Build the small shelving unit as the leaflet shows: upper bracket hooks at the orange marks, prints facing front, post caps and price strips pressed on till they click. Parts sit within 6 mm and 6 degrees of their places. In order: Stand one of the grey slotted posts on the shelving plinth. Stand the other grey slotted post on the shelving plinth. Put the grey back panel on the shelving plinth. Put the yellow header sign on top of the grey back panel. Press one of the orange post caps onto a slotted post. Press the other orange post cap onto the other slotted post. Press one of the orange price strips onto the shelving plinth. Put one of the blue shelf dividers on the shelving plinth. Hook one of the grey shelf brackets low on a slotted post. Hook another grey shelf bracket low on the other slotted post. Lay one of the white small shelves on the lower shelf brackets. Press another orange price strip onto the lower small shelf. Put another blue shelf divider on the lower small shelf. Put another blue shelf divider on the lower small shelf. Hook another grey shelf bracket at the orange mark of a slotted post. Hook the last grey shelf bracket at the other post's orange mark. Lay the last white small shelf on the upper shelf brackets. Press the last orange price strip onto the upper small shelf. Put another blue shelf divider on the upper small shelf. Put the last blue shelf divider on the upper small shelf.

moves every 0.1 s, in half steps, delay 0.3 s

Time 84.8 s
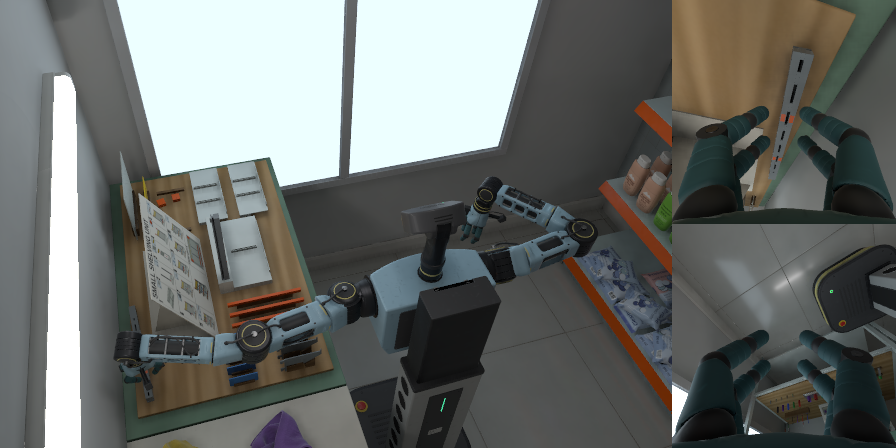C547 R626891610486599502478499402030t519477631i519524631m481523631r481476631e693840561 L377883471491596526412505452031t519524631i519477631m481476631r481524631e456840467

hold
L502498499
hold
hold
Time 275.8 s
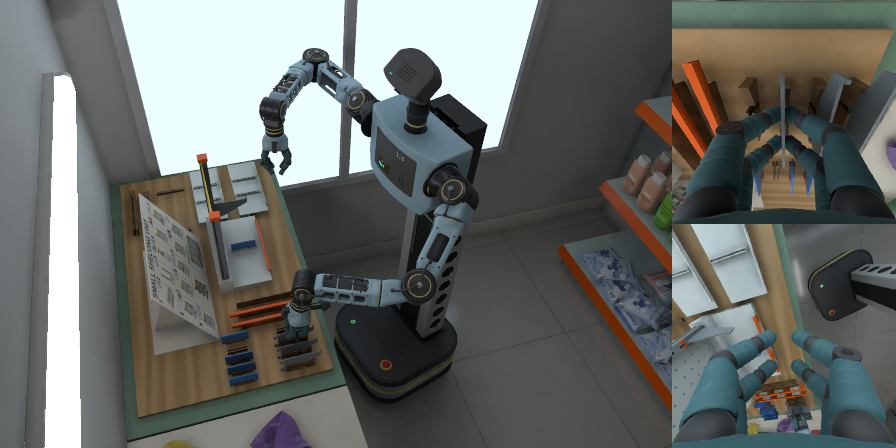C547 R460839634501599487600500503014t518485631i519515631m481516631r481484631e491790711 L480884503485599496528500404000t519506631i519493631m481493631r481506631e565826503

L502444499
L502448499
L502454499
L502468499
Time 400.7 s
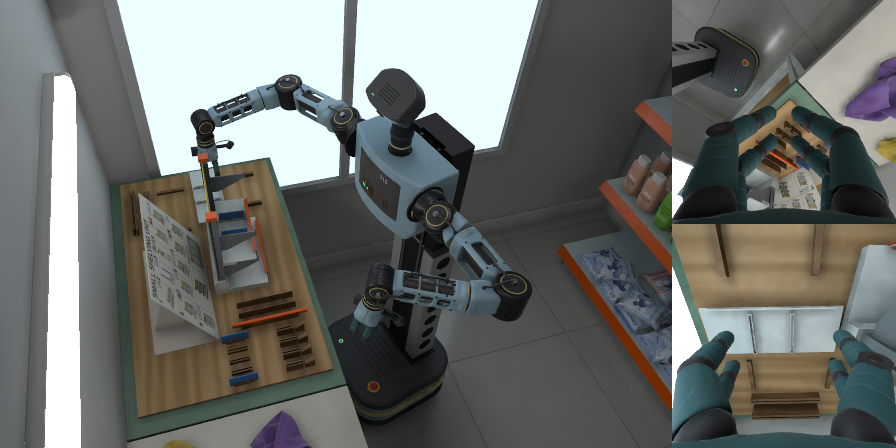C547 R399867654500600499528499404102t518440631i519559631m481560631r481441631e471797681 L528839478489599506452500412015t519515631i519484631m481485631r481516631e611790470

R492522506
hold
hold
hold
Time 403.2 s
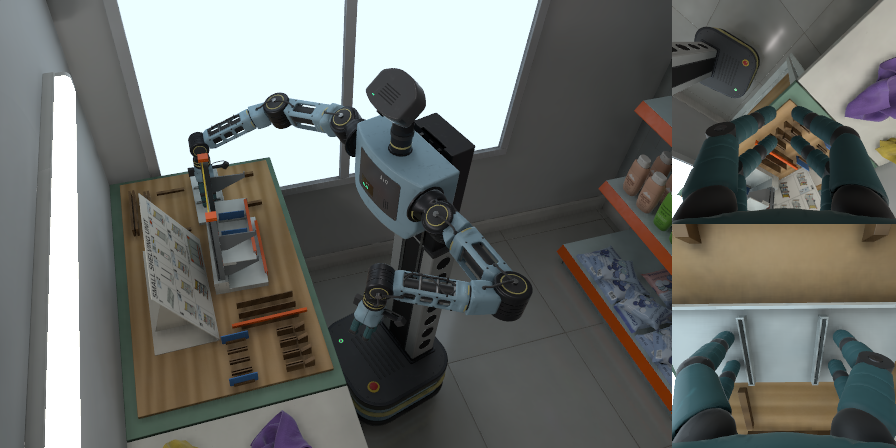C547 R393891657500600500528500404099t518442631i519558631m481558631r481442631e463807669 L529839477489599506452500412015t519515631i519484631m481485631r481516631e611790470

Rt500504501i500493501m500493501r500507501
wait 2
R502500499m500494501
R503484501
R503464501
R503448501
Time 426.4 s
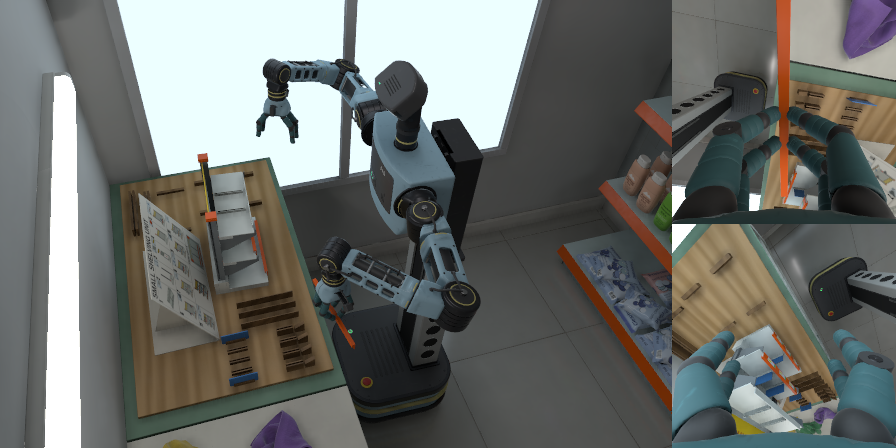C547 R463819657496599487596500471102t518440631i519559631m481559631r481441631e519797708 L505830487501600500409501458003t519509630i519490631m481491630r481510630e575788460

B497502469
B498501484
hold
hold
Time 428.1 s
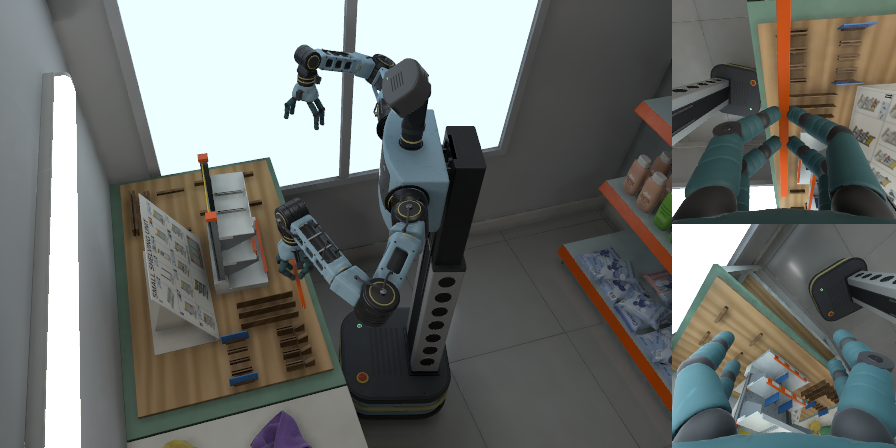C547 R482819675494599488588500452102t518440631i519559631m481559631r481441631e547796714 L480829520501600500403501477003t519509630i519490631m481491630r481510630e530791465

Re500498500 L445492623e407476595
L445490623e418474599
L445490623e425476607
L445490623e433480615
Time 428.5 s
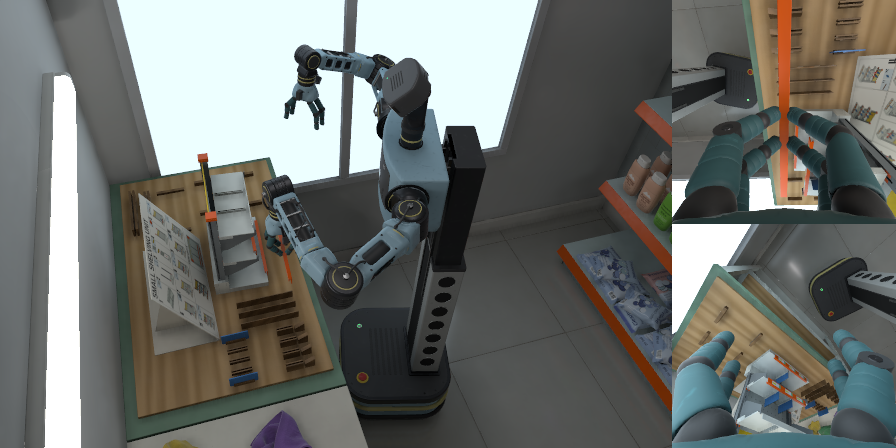C547 R482819676494599488588500452102t518440631i519559631m481559631r481441631e547796714 L471827540502600499403501477003t518509631i519490631m481491630r481510630e511792478

L444490621e445480616
L444490621
L444492621
L443490619
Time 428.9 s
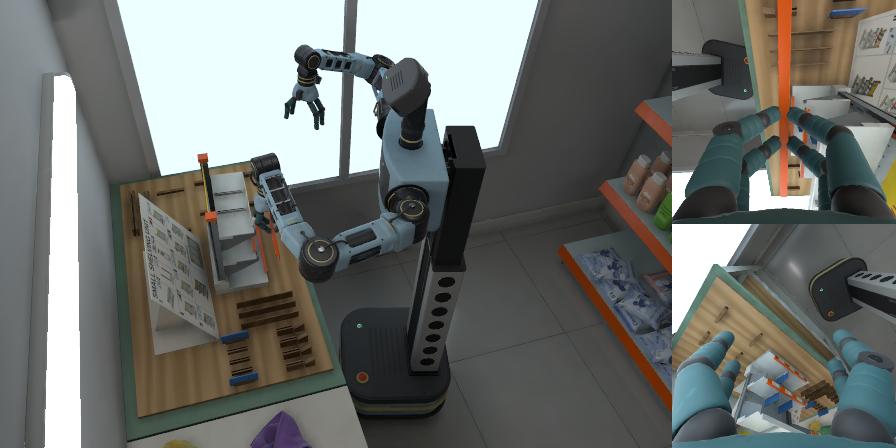C547 R482819676494599488588500452102t518440631i519559631m481559631r481441631e547797714 L461826560502600499403502477003t518510631i519490631m481491630r481510630e497788496

L445496607
L449504591
L456518560
L464528528
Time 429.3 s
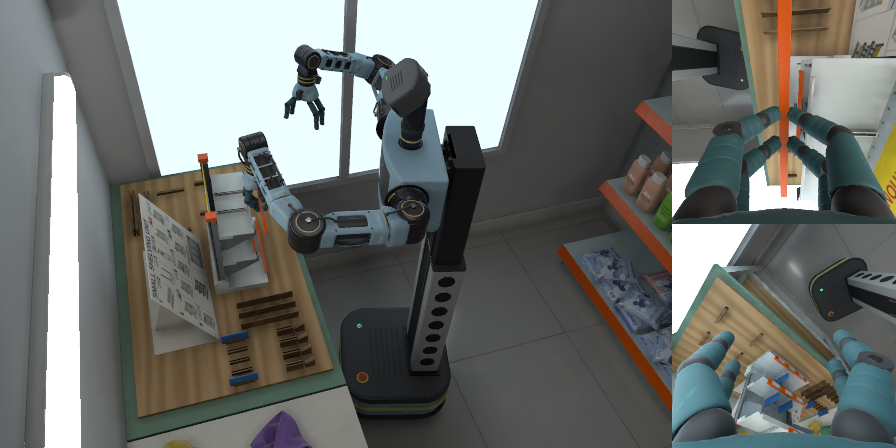C547 R482819676494599488588500452102t518440631i519559631m481559631r481441631e547797714 L451825580502600499403502477003t518510631i519490631m481491630r481510630e490785517

L474524506
hold
hold
hold
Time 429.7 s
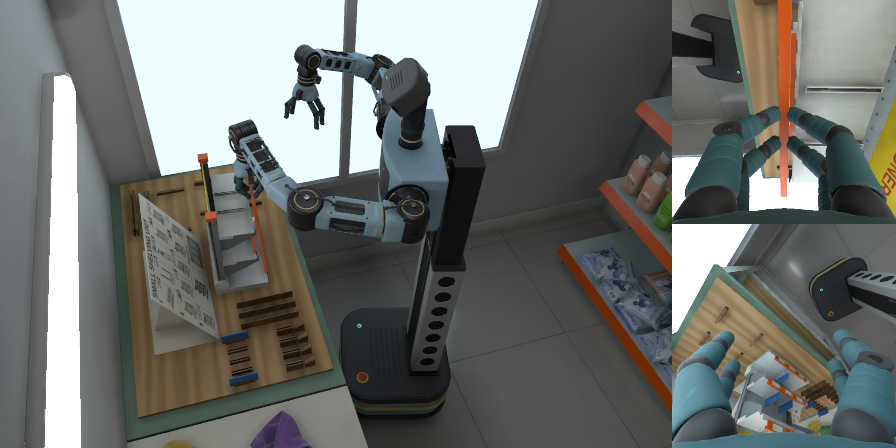C547 R482819676494599488588500452102t518440631i519559631m481559631r481441631e547797714 L444827593502600499403502477003t518510631i519490631m481491630r481510630e489784533

hold
L498504494
L494508492
hold
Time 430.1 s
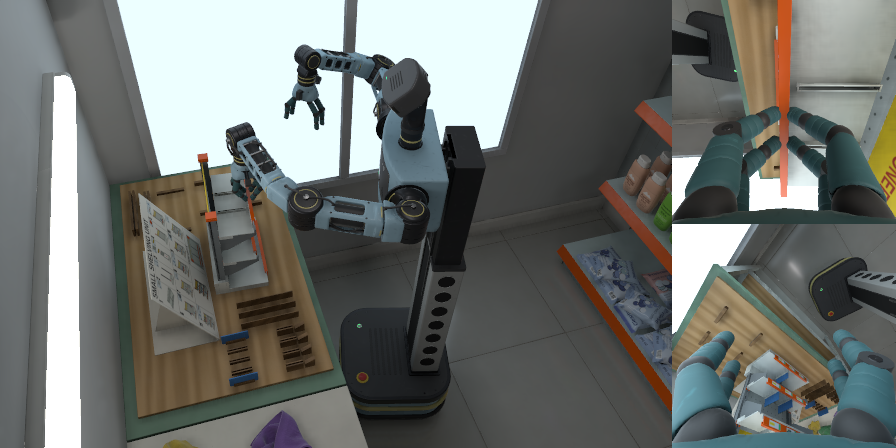C547 R482819676494599488588500452102t518440631i519559631m481559631r481441631e547797714 L442829593501600500403501477003t518510631i519490631m481491630r481510630e489785534

L499504492
hold
hold
hold
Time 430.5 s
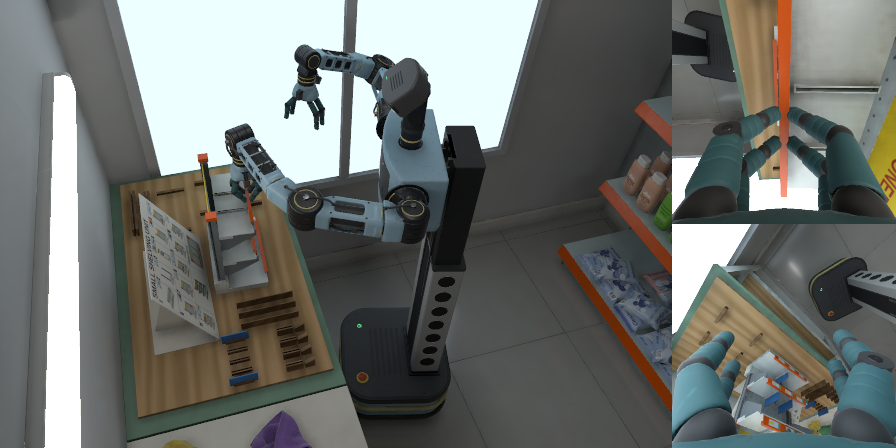C547 R482819676494599488588500452102t518440631i519559631m481559631r481441631e547797714 L441830592501600500403501477003t518510631i519490631m481491630r481510630e489786534

L502502499
L502508499
L502510499
L503512497
L503508497
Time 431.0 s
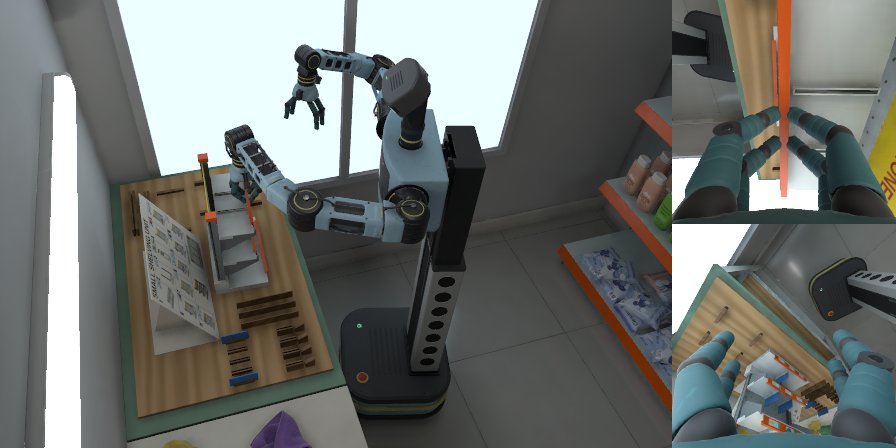C547 R482819676494599488588500452102t518440631i519559631m481559631r481441631e547797714 L441830592501600500403500477003t518509631i519490631m481491630r481510630e489786533

hold
hold
L503506497502502499500
L503512497
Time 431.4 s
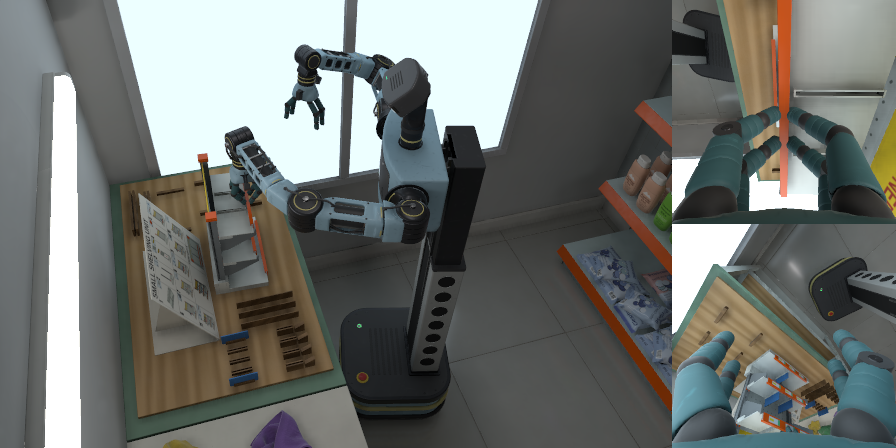C547 R482819676494599488588500452102t518440631i519559631m481559631r481441631e547797714 L440832592500600500403500477003t518509631i519490631m481491630r481510630e489787533

L503518497
L501524497500500500500
hold
Lt500472482i500540469m500538471
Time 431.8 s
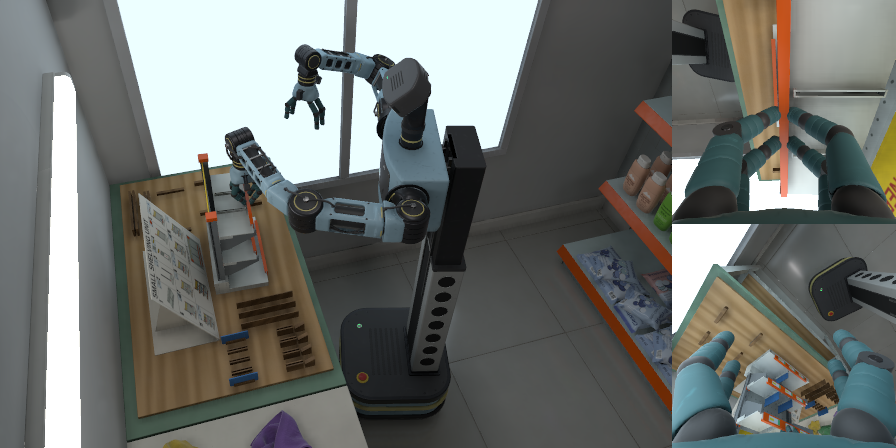C547 R482819676494599488588500452102t518440631i519559631m481559631r481441631e547797714 L441832592500600500402500478003t518509631i519490631m481491630r481510630e489787533

hold
hold
L501510497
L501502497t500478488i500532479m500530480r500469480
L501500497t500492497i500512495m500511495r500489495
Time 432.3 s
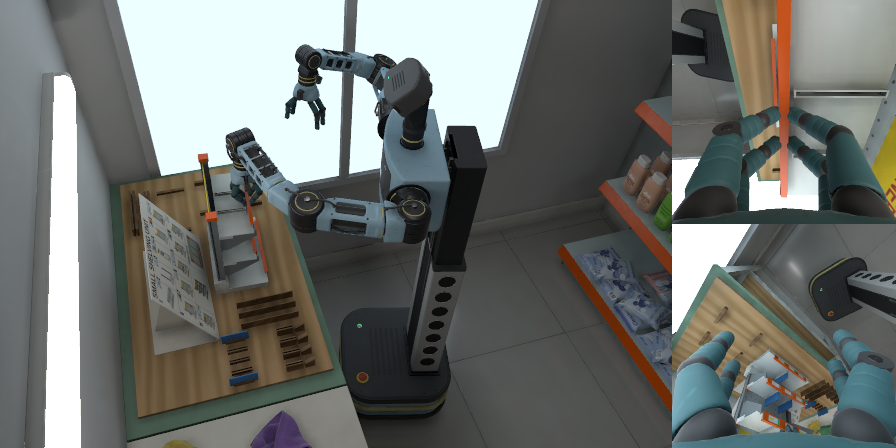C547 R482819676494599488588500452102t518440631i519559631m481559631r481441631e547796714 L441832592500600500403500478003t518509630i519490631m481491630r481510630e489787533

Lt500501500i500499500m500499500r500501500
Lt500503500i500497500m500497500r500503500
Lt500505500i500496500m500496500r500505500
Lt500507500i500493499m500493500r500508500
Lt500507500
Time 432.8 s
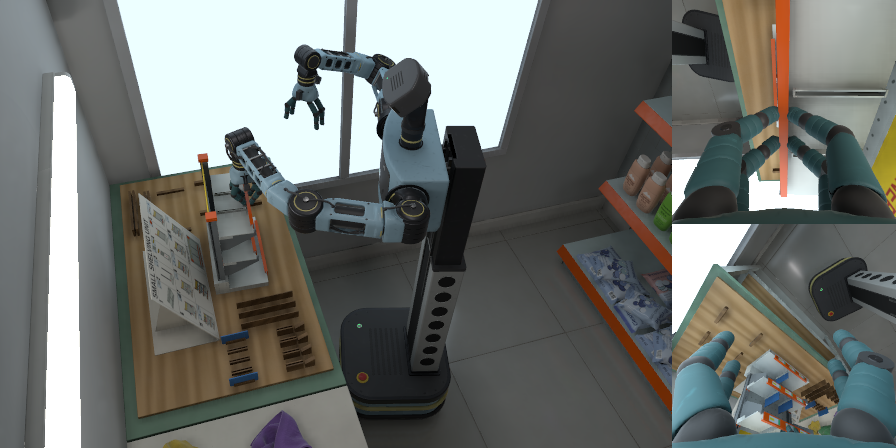C547 R482819676494599488588500452102t518440631i519559631m481559631r481441631e547796714 L440832592500600500402500478005t518510630i519489631m481489630r481511630e489787533

Lt500507501i500496500r500506501
L503496497t500505501
L503476497t500504501
L503456497t500498500i500504499m500504499r500496499
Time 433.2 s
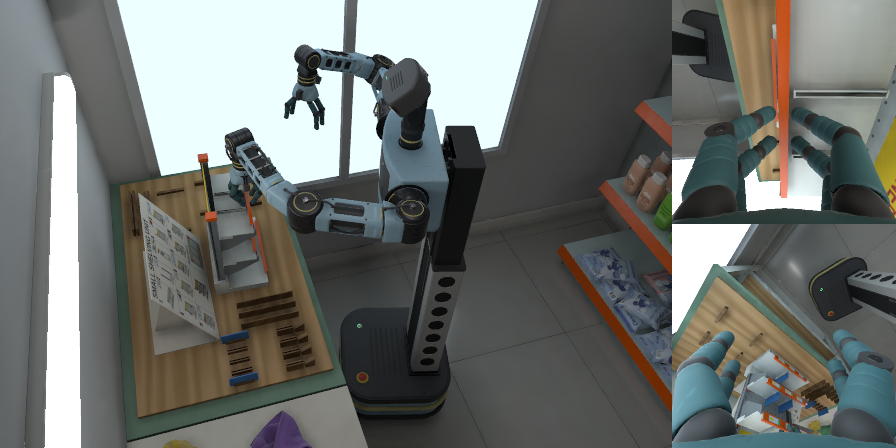C547 R482819676494599488588500452102t518440631i519559631m481559631r481441631e547797714 L440832592501600500403501478017t518516630i519483631m481483630r481517630e489787533

L504442498t500492497i500511496m500511496r500489496
L504444498t500499500i500501500m500499501r500499500e504466514
L504458498t500501500i500497501m500497501
hold
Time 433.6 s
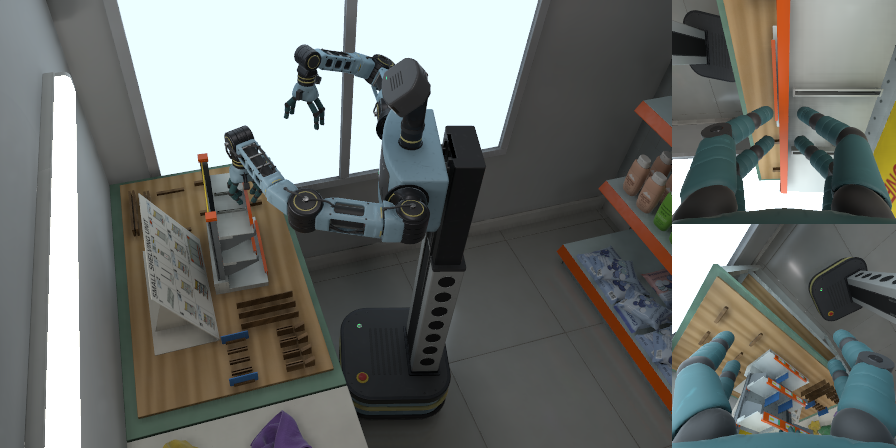C547 R482819676494599488588500452102t518440631i519559631m481559631r481441631e547797714 L440829592500600500403501478023t518521631i519482631m481482630r481520631e489786533

Lt500501501m500497501
hold
hold
hold
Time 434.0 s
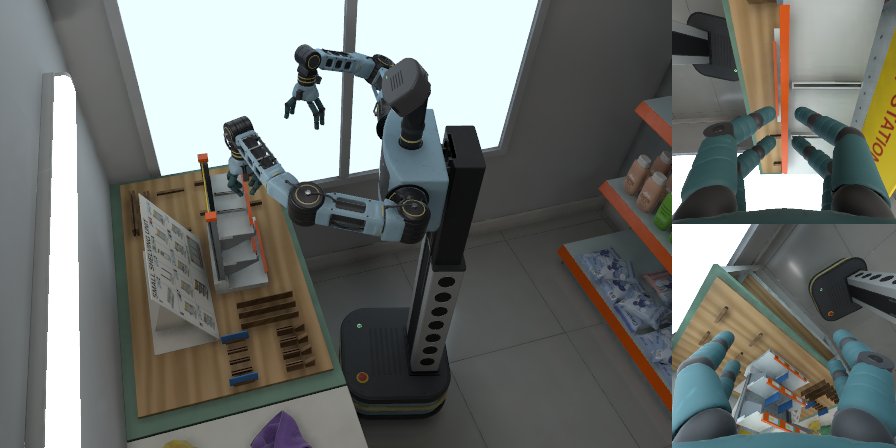C547 R482819676494599488588500452102t518440631i519559631m481559631r481441631e547797714 L441822592500600500403500478019t518519631i519483631m481483630r481517631e490782535

L505498476500492500500
L508494451500482500500
L510492420500470500500
L513490397500462500500
L516488383500458500500
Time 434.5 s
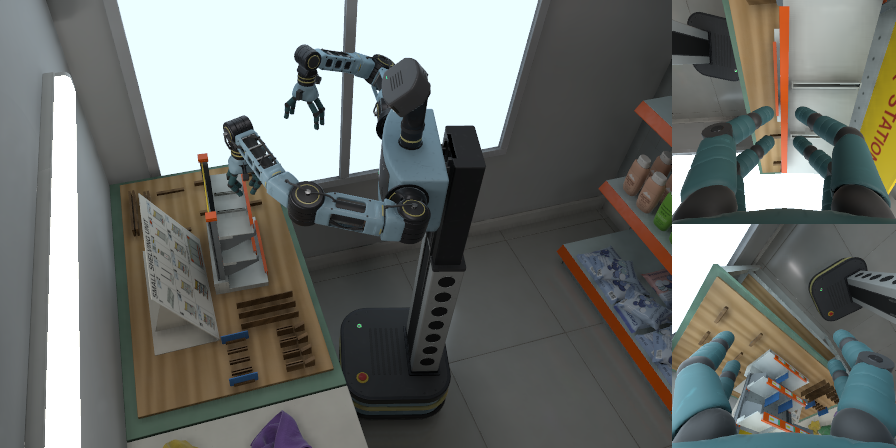C547 R482819676494599488588500452102t518440631i519559631m481559631r481441631e547797714 L441822591500600500403501477021t518519631i519482631m481482631r481518631e490781534

L518488378500454500500e519502390
L519488375499452498500
L519492375499452498500
L516496378499452498500
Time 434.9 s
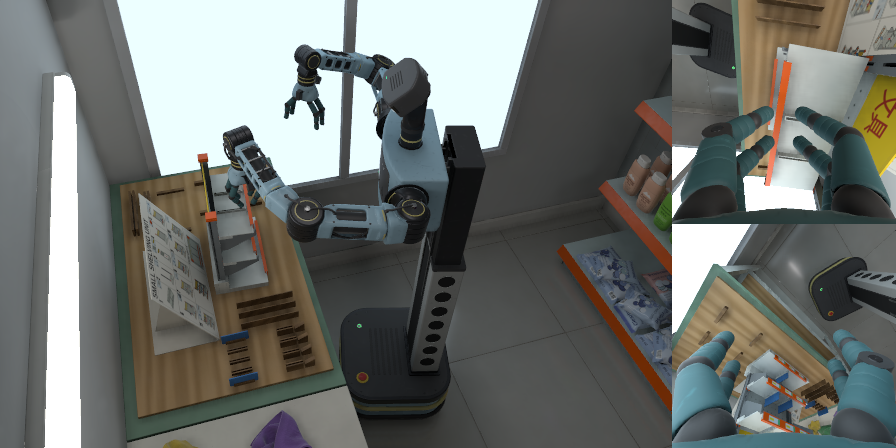C547 R482819676494599488588500452102t518440631i519559631m481559631r481441631e547797714 L442821577500600500409500459021t518519631i519482631m481482631r481518631e490783519

L513504382499452498500
L511512385499452498500
L508520390499452498500
L506528396499452498500
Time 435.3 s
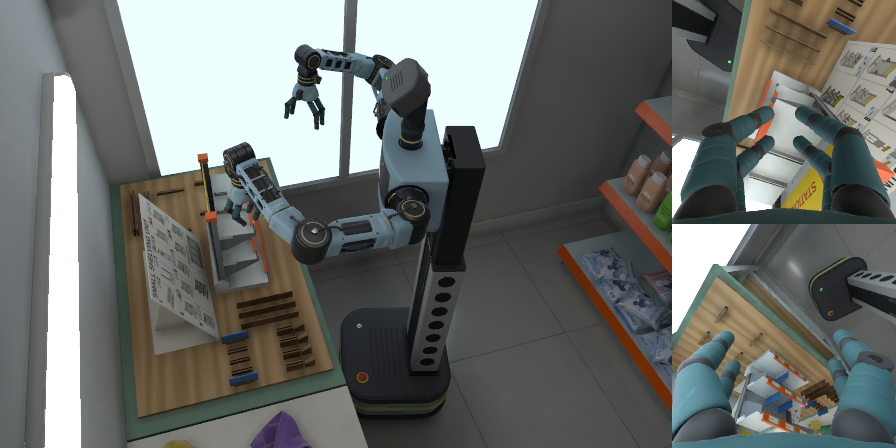C547 R482819676494599488588500452102t518440631i519559631m481559631r481441631e547797714 L445819557499600501423500436021t518519631i519482631m481482631r481518631e495784502

L504536401500452500500e541514442
L502546406500452500500
L500552411500452500500
L496562417500452500500
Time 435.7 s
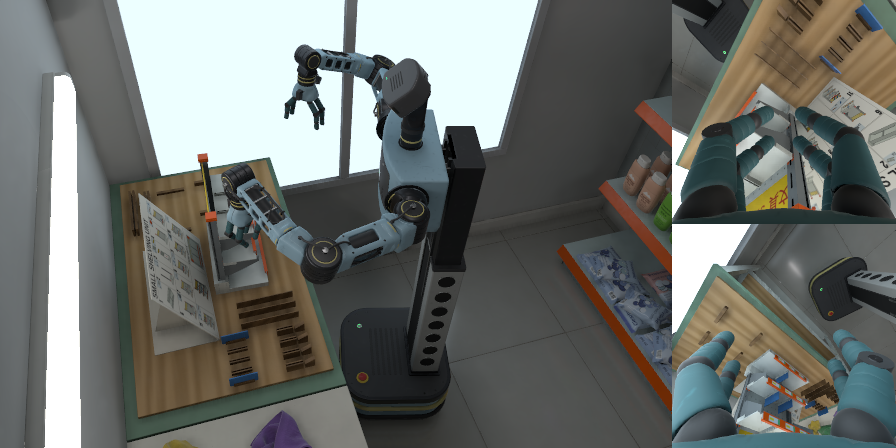C547 R482819676494599488588500452102t518440631i519559631m481559631r481441631e547797714 L446822539500600501443500418021t518519631i519482631m481482631r481518631e501786489

L495570422500452500500
L491578426498452501500
L490586428498452501500t500499500
L487596434498454501500t500494498i500508498m500508498r500493498
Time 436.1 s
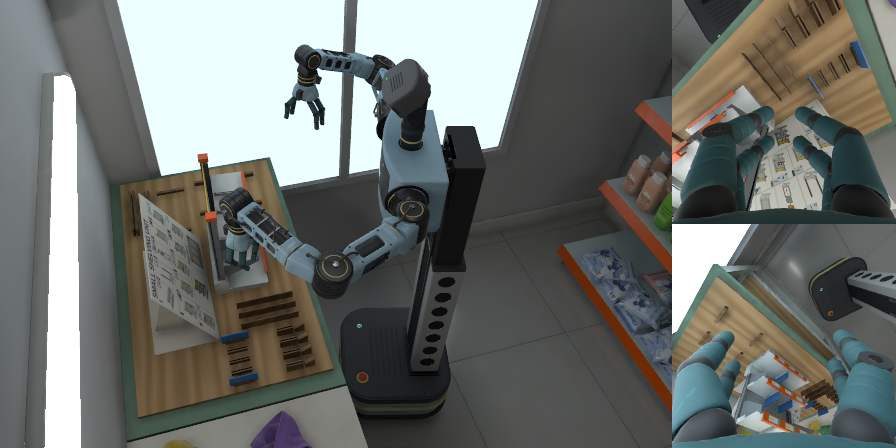C547 R482819676494599488588500452102t518440631i519559631m481559631r481441631e547797714 L446830525500600501467501405021t518519631i519482631m481482631r481518631e508789481

L483606440500454500500t500497500i500502500m500502500r500498500
L478616448500456500500t500493498i500510497m500510497r500490497e502532504
L474624459500460500500t500501501i500499501m500499501r500501501
L472626470498466501500i500498501
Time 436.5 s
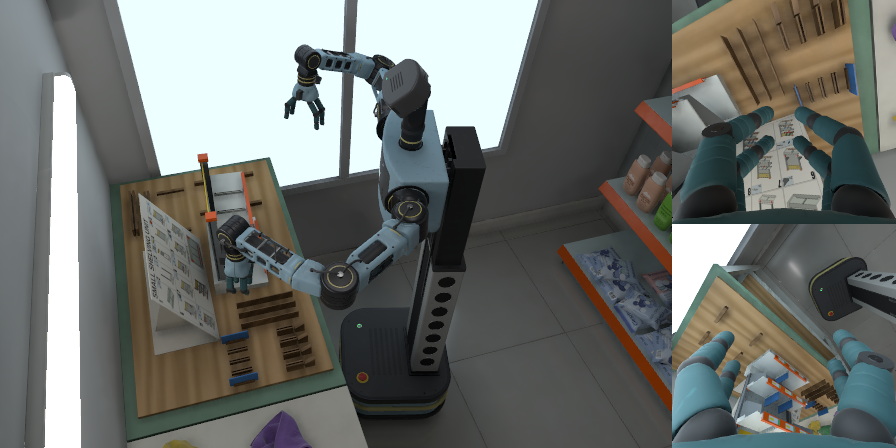C547 R482819676494599488588500452102t518440631i519559631m481559631r481441631e547797714 L443844513500600500494500400019t518518631i519483631m481482631r481518631e512794477

L472620479499472503500
L476600488499478503500
L481578495499484503500
L489548500
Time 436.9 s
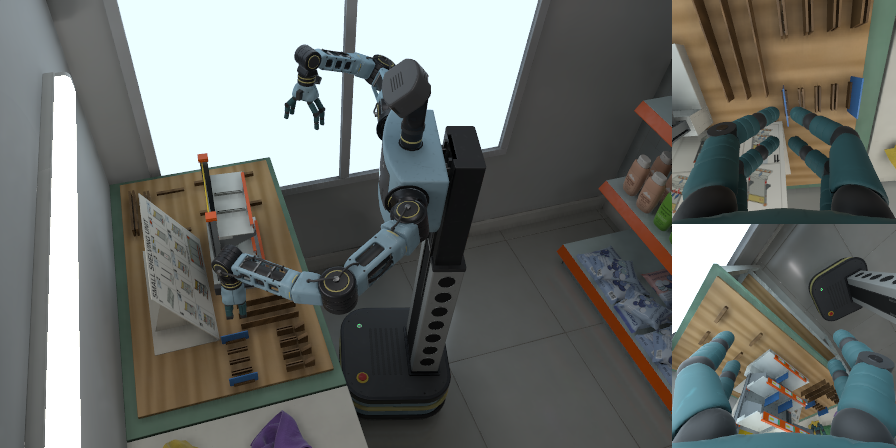C547 R482819675494599488588500452102t518440631i519559631m481559631r481441631e547797714 L439864505501600501518500402012t518515631i519487630m481486630r481514630e511800479

hold
hold
hold
hold
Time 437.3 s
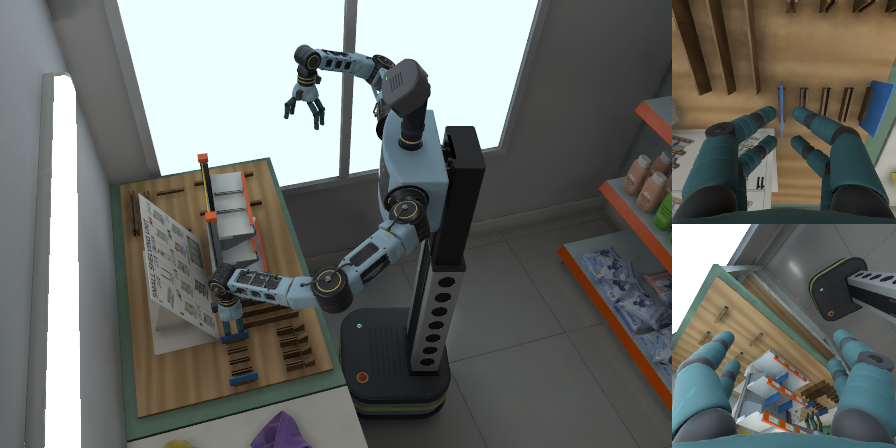C547 R482819676494599488588500452102t518440631i519559631m481559631r481441631e547797714 L436878504501600500528500404015t518516631i519484631m481485631r481516631e508806484

hold
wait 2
L500498500
hold
hold
